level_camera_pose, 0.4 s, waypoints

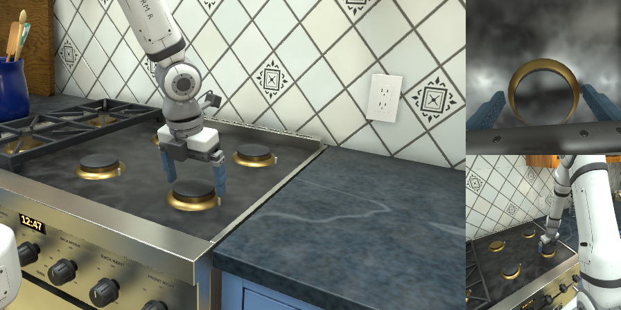R -66 349 764, 11 98 19, 86 0 -51, 110. Camera 369, 1 35 94, 100 -3 0
R483587441511598519586500449110

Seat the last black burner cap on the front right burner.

R481564439511598519586500450110
